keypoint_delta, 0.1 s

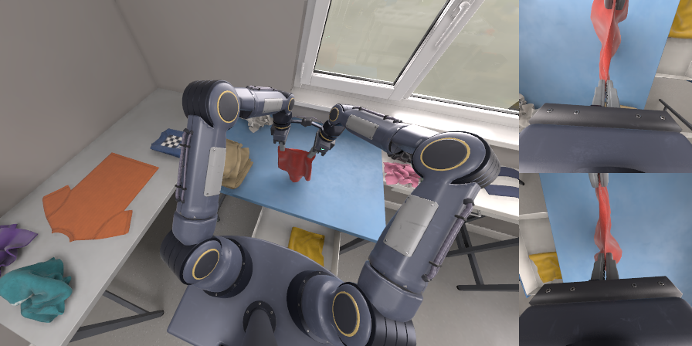R 222 581 486, -23 97 7, 31 0 95, 3. L 103 580 526, 12 99 -4, -31 0 -95, 3. Base. Camera 1555, 0 83 56, 100 0 0

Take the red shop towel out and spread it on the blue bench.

R504497501502500504499500496 L504497501498500496500500504 B500500500
